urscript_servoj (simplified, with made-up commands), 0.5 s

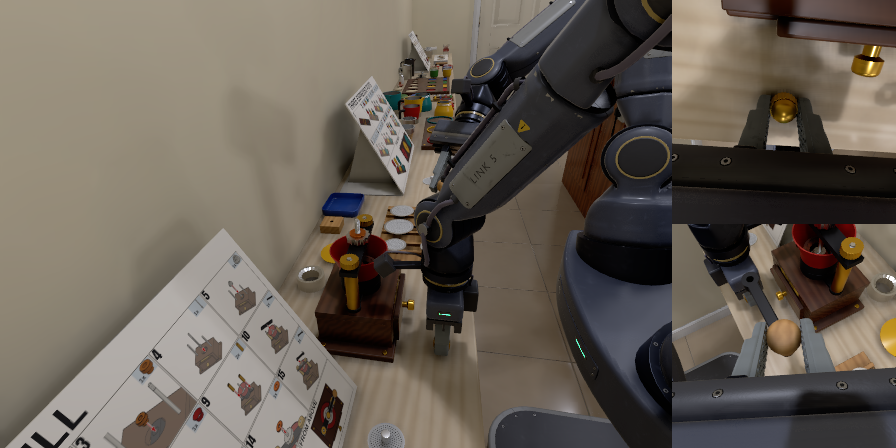R joints 21 3 21 127 43 39 -102, 385 -97 996, 31 70 -64, 91 -40 0, 29. L joints -27 38 -9 117 -24 35 41, 381 87 816, 0 0 -100, 0 -100 0, 24. Torso joints 460. Base. Camera 394 530 1285, 26 -83 -50, -96 -25 -9
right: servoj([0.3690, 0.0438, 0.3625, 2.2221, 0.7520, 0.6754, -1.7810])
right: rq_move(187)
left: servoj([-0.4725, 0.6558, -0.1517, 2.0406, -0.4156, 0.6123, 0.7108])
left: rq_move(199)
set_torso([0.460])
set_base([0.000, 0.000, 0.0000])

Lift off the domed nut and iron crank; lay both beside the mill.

right: servoj([0.5558, 0.4106, 0.3990, 2.3636, 1.1765, 0.3925, -2.5281])
right: rq_move(214)
left: servoj([-0.4735, 0.6579, -0.1535, 2.0418, -0.4164, 0.6085, 0.7143])
left: rq_move(220)
set_base([0.000, 0.000, -0.0003])
